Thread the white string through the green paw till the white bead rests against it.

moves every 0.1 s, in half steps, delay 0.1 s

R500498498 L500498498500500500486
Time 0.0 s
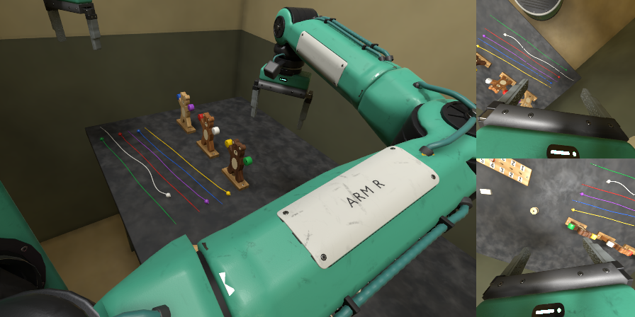C538 R536582390500600499407501536110e565539302 L402557430500600500406500535110e324516379

L494524510500518500500
L486564528500548500484
L478592542500568500500
L475596544500572500485e498552519
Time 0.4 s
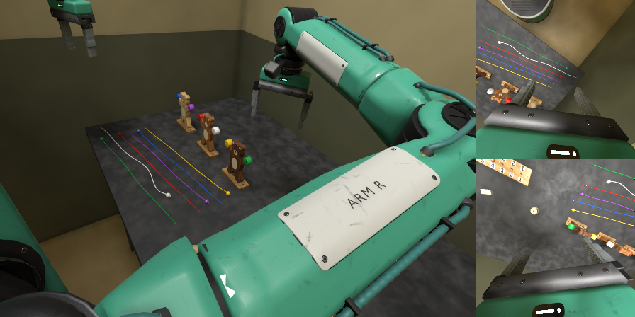C538 R536582390500600499407501536110e565539302 L400566435500600499417500556082e324520381

L476596542502572500500e502548518
L478594542502572500486e506546517
L478594542502572500500e510546518
L479594544502572500486
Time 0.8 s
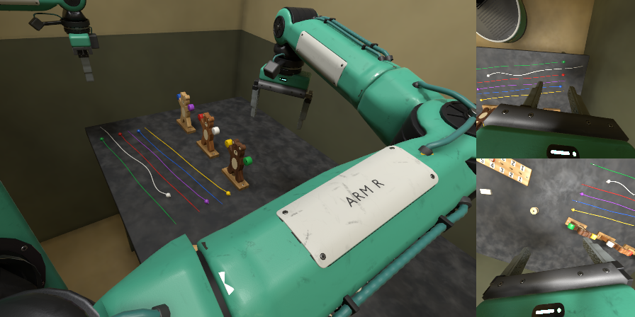C538 R536582390500600499407501536110e565539302 L395588445500600500458500591053e323531384

L477596544500572500500
L478596542500572500489
L478594540502570500500e520548516
L479592537502566500493e524546515
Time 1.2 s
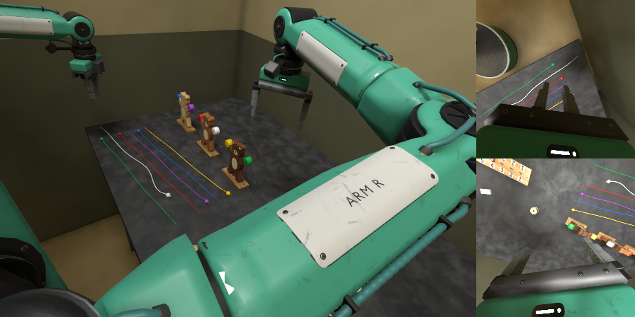C538 R536582390500600499407501536110e565539302 L391609455500600499511501599027e325542387

L483590534502560500500e531548518
L484588532502554500500e532550517
L486582528502546500500
L488576521502538500500
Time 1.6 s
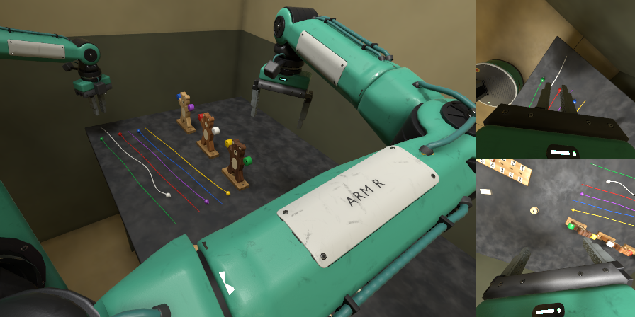C538 R536582390500600499407501536110e565539302 L387629463500600499551501586020e330551390

L493566516502530500500
L494552511500522500497
L497532507500514500500
L498512500
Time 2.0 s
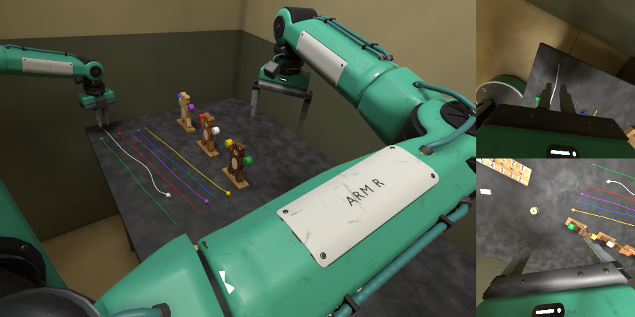C538 R536582390500600499407501536110e565539302 L385643467500600499568501573017e334560392

hold
hold
L500498498
hold
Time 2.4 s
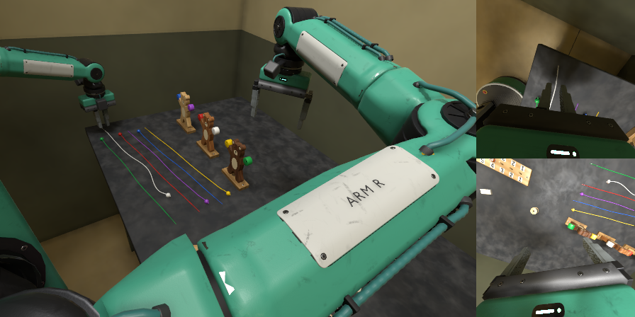C538 R536582390500600499407501536110e565539302 L385643467500600499569500573017e335561392

hold
hold
L499496496
L499494494
hold
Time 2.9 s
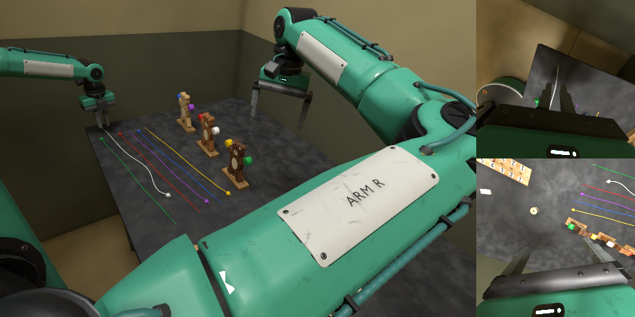C538 R536582390500600499407501536110e565539302 L385643467500600499569500573017e335562392

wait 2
L502500498
L503504495
L503506493
L503506493
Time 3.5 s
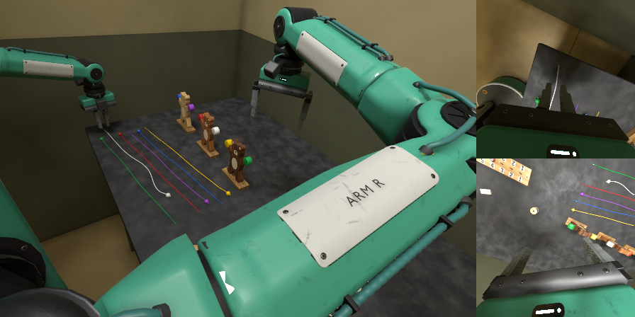C538 R536582390500600499407501536110e565539302 L385644466500600499569500573017e334562392

L503506495
L505508495
L505508495502498500500
L505506495e511500504
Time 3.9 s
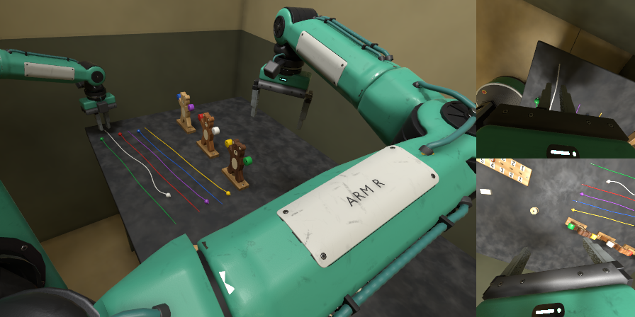C538 R536582390500600499407501536110e565539302 L386646465500600499569501573017e335563392

L503506495
L503506495
L505508493
L505508495
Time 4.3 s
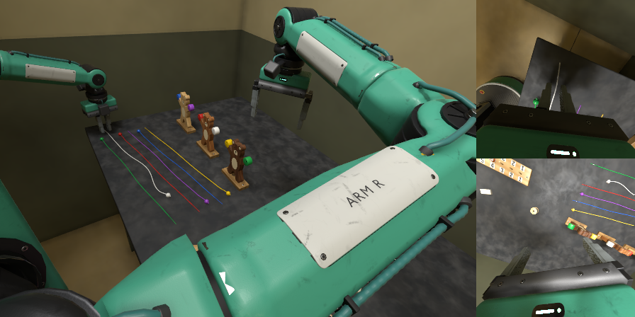C538 R536582390500600499407501536110e565539302 L387648465500600500568500573017e335563392

L505508495
L503506495
L503506495
L505508495
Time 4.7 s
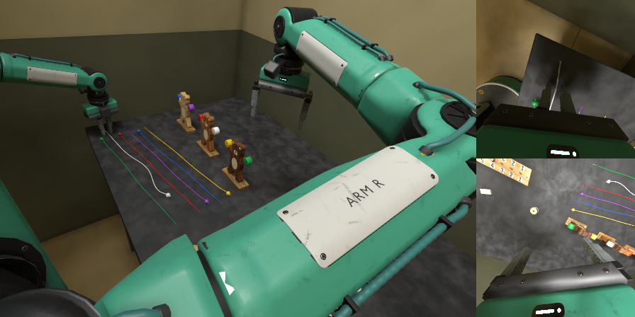C538 R536582390500600499407501536110e565539302 L388650464500600500568500573018e336564392

L500498498
hold
hold
hold
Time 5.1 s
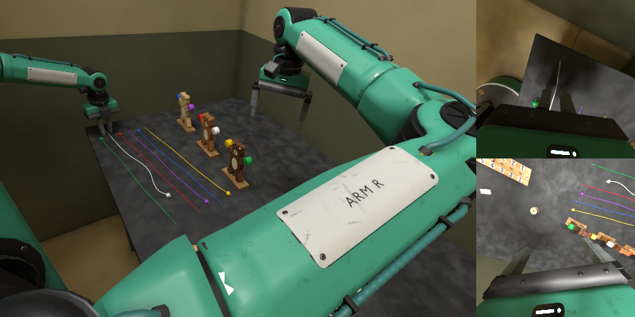C538 R536582390500600499407501536110e565539302 L388650464500600500568500573017e336564392

hold
hold
L500498498500500500483
hold
hold
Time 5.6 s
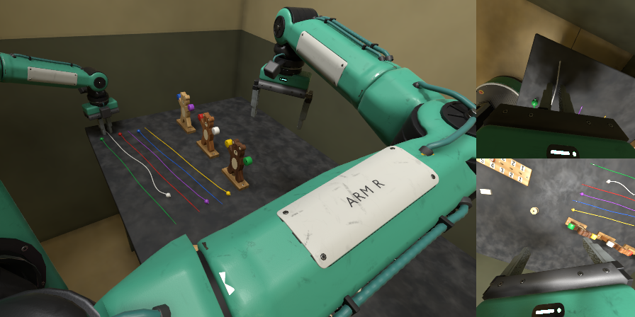C538 R536582390500600499407501536110e565539302 L388650464500600500568500573003e336564392

hold
L501492496
L503482495
L505466495
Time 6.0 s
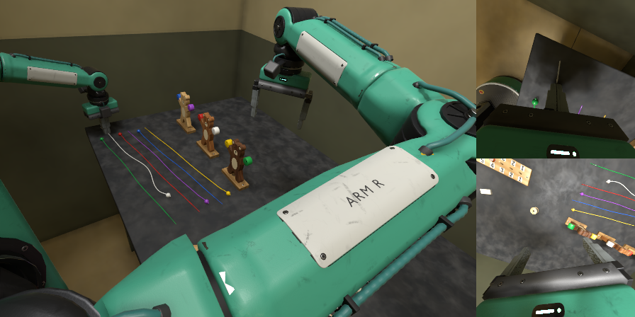C538 R536582390500600499407501536110e565539302 L388649464500600500568500573000e336564392

L507454494
L509446494
L508442492
L509452494
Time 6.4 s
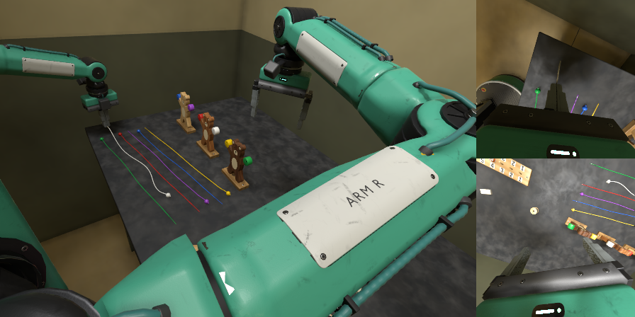C538 R536582390500600499407501536110e565539302 L390640463500600500568500573000e334560392

L505474495e509488504
L502492498
hold
hold
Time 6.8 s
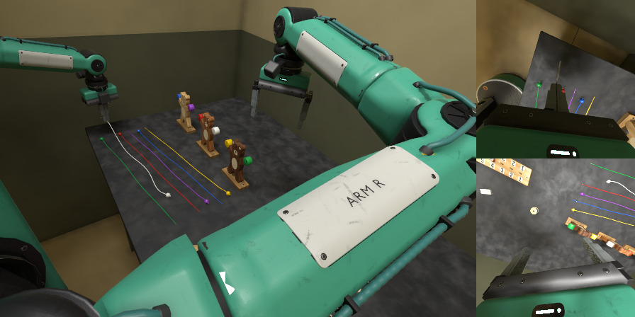C538 R536582390500600499407501536110e565539302 L391635463500600500568500573000e333556392

hold
L499498496
hold
hold
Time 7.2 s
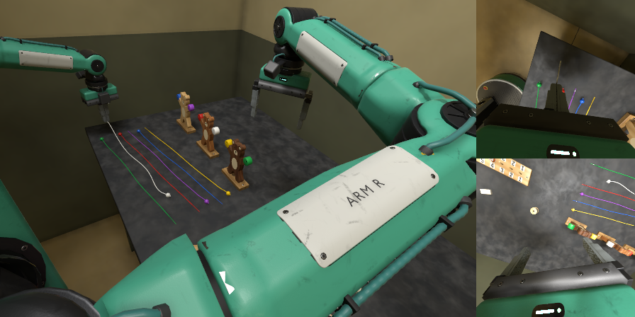C538 R536582390500600499407501536110e565539302 L391635463500600500568500573000e333556392

hold
hold
hold
R513502493500480500493 L537482472500512498500
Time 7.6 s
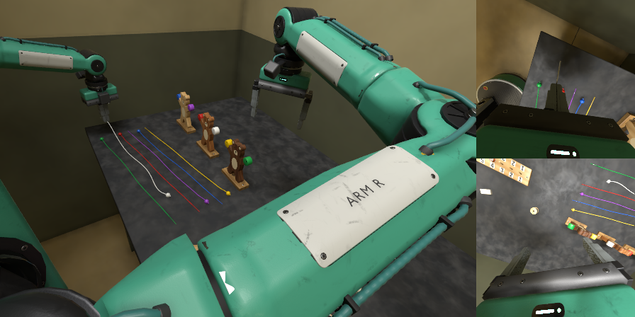C538 R536582390500600499407501536110e565539302 L390635463500600500568500573000e333556392

R528506486500458500487 L572466443502526498500
R535508482500450500500 L587456432502530498500e515476505
R533508483502450500493 L587456432502530498500e524472507
R532508485502450500500 L588460434502530498500
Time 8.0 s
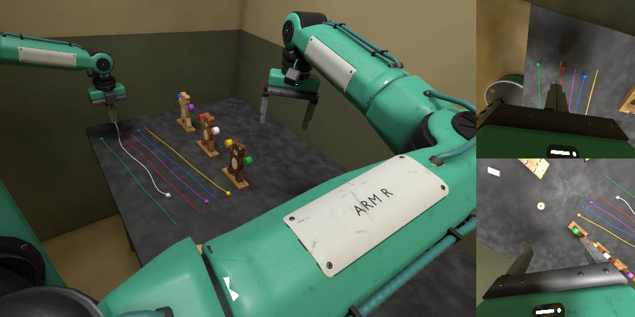C538 R542584387500600499400500508090e567540299 L405628452501600501580499560000e334553392

R532510487500450498493 L584462435499530496500
R532508487500450498500e506500490 L584458435499528496500
R532508485500450500494 L584460433499528496500
R532506485500450500500 L586464432499530496500e547484510
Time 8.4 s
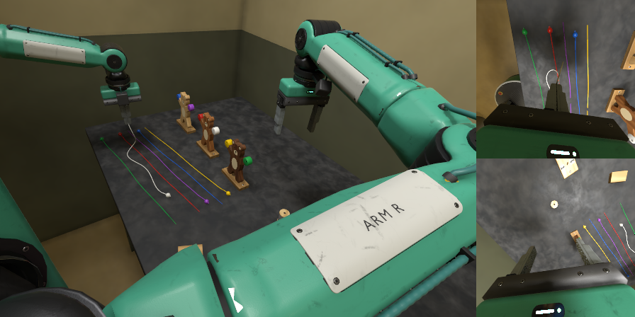C538 R549586385501600499404501470077e569542295 L423620438504600501591496541000e339548393

R532508485500450500493 L586466432500530498500e555484510
R530508485502450498500 L587472432500530498500e559488510
R530508485502450498493 L587478432499530496500e561496509
R528506488500450500500 L587484432499532496500e567498508
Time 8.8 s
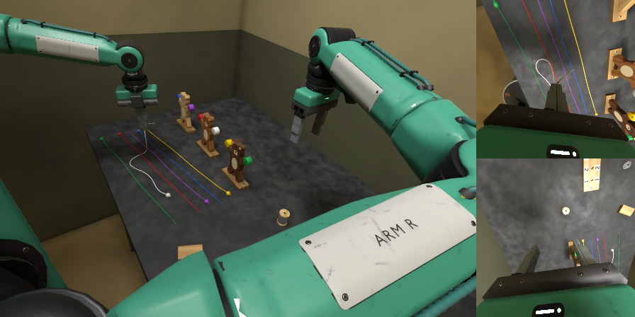C538 R556588382501600500422501437063e571544291 L442614423505600499598495520000e349545395

R526506488500450500494 L587488430499532496500e567502506
R524510489500450498500 L587494430499530496500e575504504
R520510489500452498493 L587496430497530497500e578506501
R516510490500452500500 L587498430497532497500e582512499
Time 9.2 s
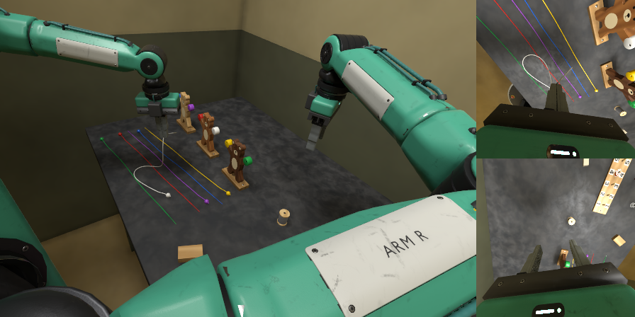C538 R562590379501600500451500413050e573545287 L461612408507600497600493496000e363544396

R513510493500450500494 L587498430499532496500e583508494
R511510494500450500500 L587498430499530496500e584508490
R509510494502450500494 L587498430499530496500e589514487
R507512494502450500500 L584498435497530497500e590514482
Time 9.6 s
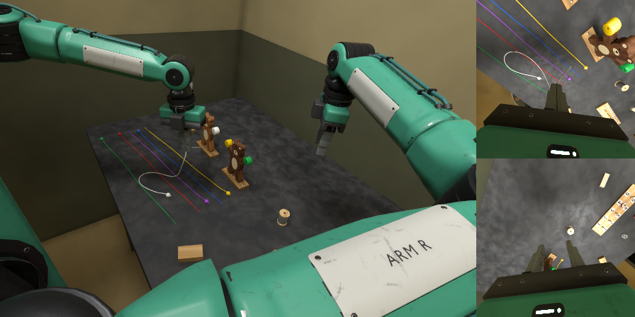C538 R565593378500600500486500401038e574547285 L481612392508600494596491473000e381545394

R505512495500450498493 L581498439497530497500
R507512494500450498500 L573500449500526498500
R507510494500450500494 L565502461500524498500
R507512494500450500500 L558502473500520498500
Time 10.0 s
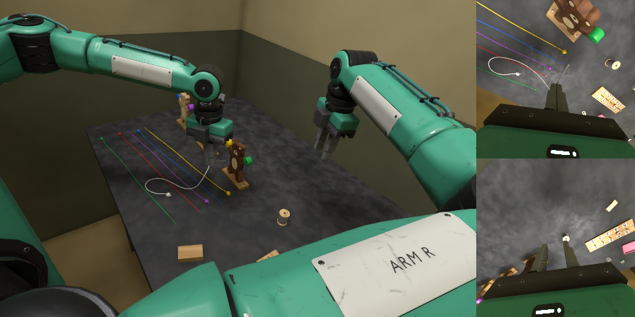C538 R567596377500600500524500403025e574548284 L498613380507599491588490454000e399548389

R507512494500450500493 L552504485500516498500e558514475
R507512494500450500500 L541506501500514498500e548512477
R509510494500450498494 L529506512500510498500e537512482
R509512494500452498500 L515502511500504498500
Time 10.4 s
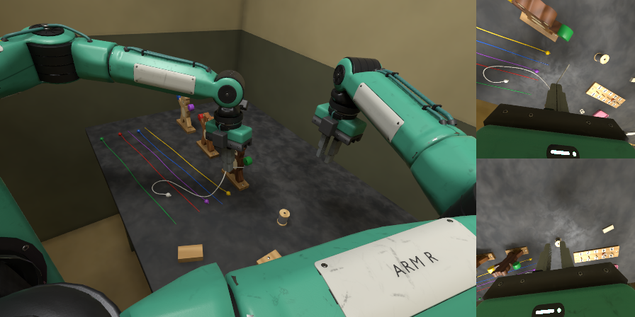C538 R570600376500600500558500419012e575550283 L509614378506599489582489443000e411550384

R505508497500454500500
R501504496500470500500
L496498499
R498498498
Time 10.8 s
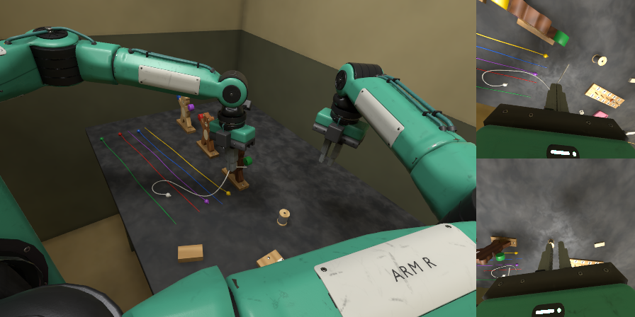C538 R571602375500600500578500437012e575551282 L511614379507599489581488442000e413551383

hold
hold
hold
R495496497 L496498499
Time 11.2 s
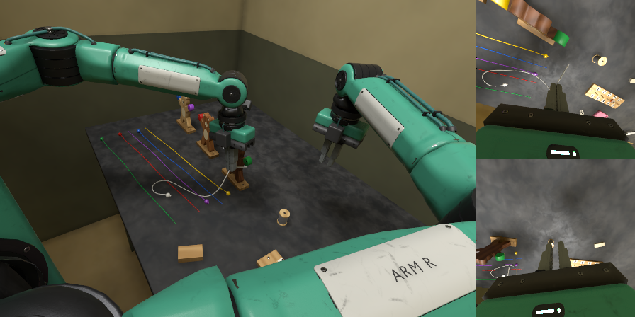C538 R571602375500600500578500437012e575551282 L511614379507599489581488443000e413551383

R493494497
L496498501
hold
hold
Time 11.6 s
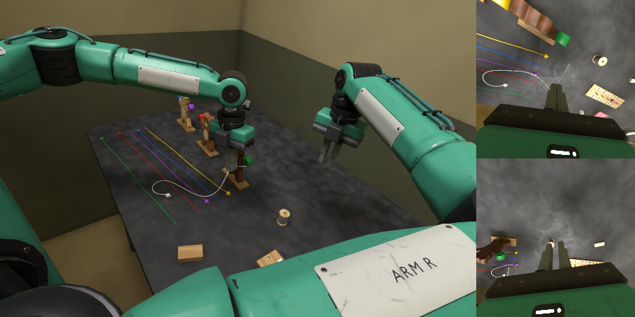C538 R571601375500600500578500437012e575551282 L510614380507599489581488443000e413551383

hold
hold
hold
hold
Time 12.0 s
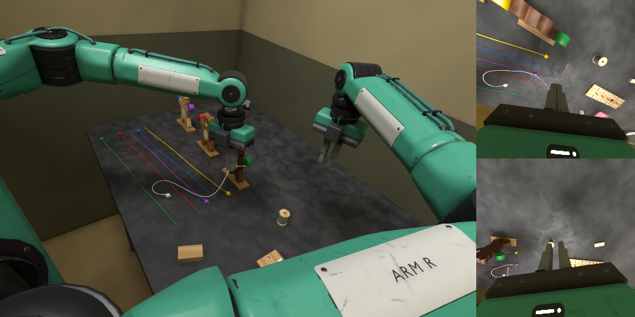C538 R571601375500600500578500437012e575551282 L510614380507599489581488443000e413551383

hold
hold
hold
hold
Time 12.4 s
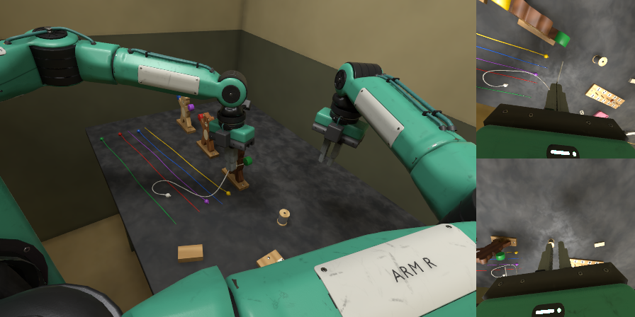C538 R571601375500600500578500437012e575551282 L510614380507599489581488443000e413551383

hold
hold
hold
hold
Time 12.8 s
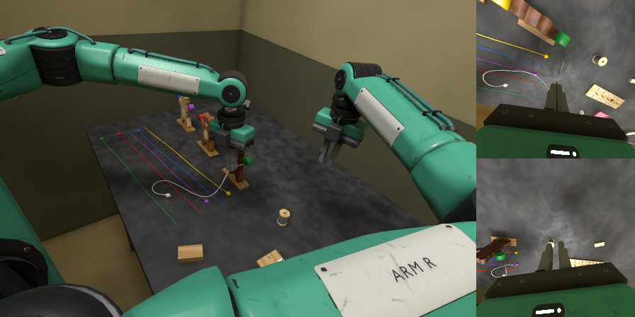C538 R571601375500600500578500437012e575551282 L510614380507599489581488443000e413551383

hold
hold
hold
hold
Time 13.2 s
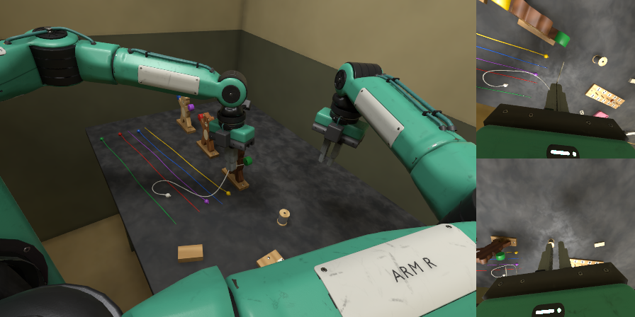C538 R571601375500600500578500437012e575551282 L510614380507599489581488443000e413551383

hold
hold
hold
hold
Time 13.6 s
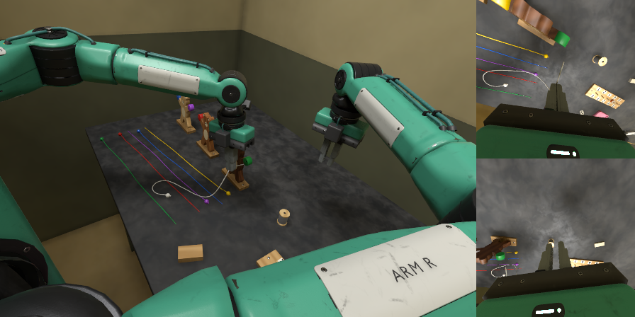C538 R571601375500600500578500437012e575551282 L510614380507599489581488443000e413551383

hold
hold
hold
hold
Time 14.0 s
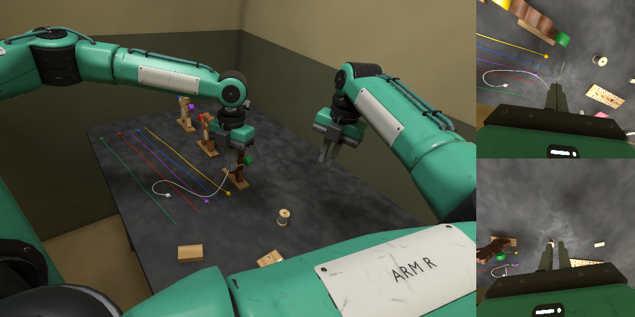C538 R571601375500600500578500437012e575551282 L510614380507599489581488443000e413551383

hold
hold
hold
hold
